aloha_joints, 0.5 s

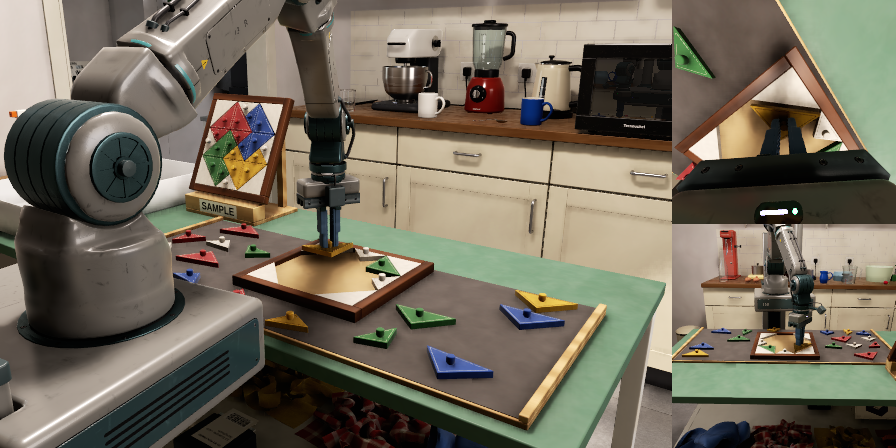R joints 7 51 17 92 -21 41 -31, 621 45 56, 0 -1 -100, 78 -63 0, 10. Torso joints 541. Base. Camera -332 -496 423, 84 46 -29, 48 -88 0
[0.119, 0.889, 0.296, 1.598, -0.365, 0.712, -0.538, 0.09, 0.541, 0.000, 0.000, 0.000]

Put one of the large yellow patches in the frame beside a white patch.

[0.109, 0.922, 0.287, 1.578, -0.371, 0.699, -0.533, 0.00, 0.541, 0.000, 0.000, 0.000]
